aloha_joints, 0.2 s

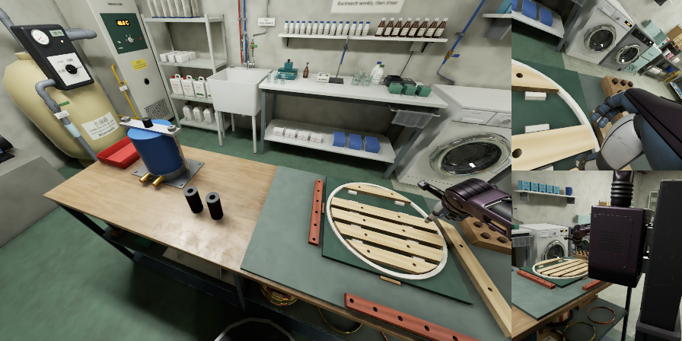R joints 79 75 -94 79 53 -62 78, 493 -536 95, 0 1 -100, 52 -85 -1, 44, tips 12 11 104, 20 68 105, 5 68 105, -8 34 55, -18 33 50. Torso joints 635. Base. Head 6 43. Camera 133 5 582, 73 8 -68, 10 -99 0
[1.374, 1.303, -1.638, 1.385, 0.918, -1.081, 1.358, 0.54, 0.012, 0.011, 0.104, 0.020, 0.068, 0.105, 0.005, 0.068, 0.105, -0.008, 0.034, 0.055, -0.018, 0.033, 0.050, 0.635, 0.000, 0.000, 0.000, 0.101, 0.748]

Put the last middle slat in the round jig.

[1.359, 1.359, -1.629, 1.414, 0.904, -1.164, 1.484, 0.55, 0.012, 0.011, 0.104, 0.020, 0.068, 0.105, 0.005, 0.068, 0.105, -0.008, 0.034, 0.054, -0.018, 0.033, 0.049, 0.635, 0.000, 0.000, 0.000, 0.101, 0.748]
